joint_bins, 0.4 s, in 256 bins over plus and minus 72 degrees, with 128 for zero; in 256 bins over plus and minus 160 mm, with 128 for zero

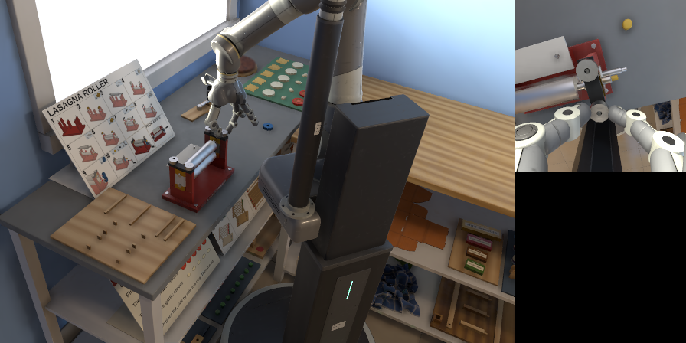R joints 21 3 54 132 -16 54 87, 367 199 1030, -1 2 -100, 39 -92 -2, 19, tips 0 -23 176, 30 111 168, 0 19 178, -30 109 169. Torso joints 777. Base. Camera -828 659 1870, 71 -35 -62, -39 -92 8

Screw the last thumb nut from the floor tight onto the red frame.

122 126 122 129 129 126 203 8 128 129 128 128 126 129 128 128 128 128 127 129 128 128 128 128
